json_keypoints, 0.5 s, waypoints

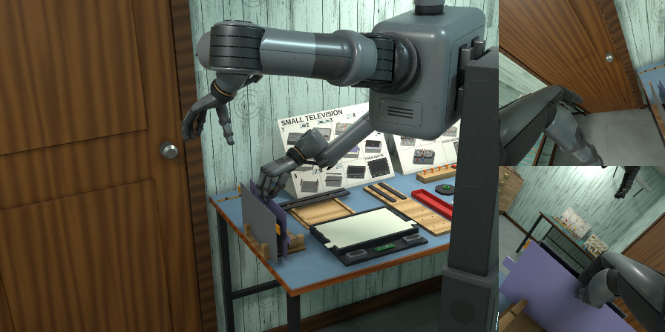R 529 -36 162, 20 33 -92, 40 83 38, 0, tips 17 41 123, 24 54 125, 6 52 124, -13 41 59. L 530 199 436, 0 1 -100, -100 0 0, 96, tips 17 13 122, 29 -106 123, 6 -107 125, -18 -107 121. Base. Camera -432 1310 968, 56 -73 -39, -81 -59 -5
{"right": {"points": [504.7, -75.8, 272.9, 524.6, -44.8, 158.3, 532.6, -28.1, 165.9], "thumb": [16.6, 40.8, 123.0], "index": [24.1, 53.6, 124.8], "middle": [5.6, 52.4, 123.9], "ring": [-13.3, 40.8, 59.2]}, "left": {"points": [529.5, 198.0, 556.5, 471.6, 199.0, 436.5, 587.6, 198.9, 436.5], "thumb": [16.9, 12.7, 122.0], "index": [29.1, -106.0, 123.5], "middle": [5.6, -106.9, 124.6], "ring": [-18.0, -107.0, 121.0]}, "base": [0.0, 0.0, 0.000]}

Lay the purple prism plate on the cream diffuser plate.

{"right": {"points": [520.0, -50.2, 328.8, 522.4, -47.4, 208.4, 531.4, -29.7, 210.7], "thumb": [19.7, 61.3, 113.9], "index": [23.1, 40.0, 119.0], "middle": [5.6, 43.7, 119.6], "ring": [-13.4, 42.4, 56.2]}, "left": {"points": [529.3, 198.1, 556.5, 471.4, 199.1, 436.5, 587.4, 199.0, 436.6]}}
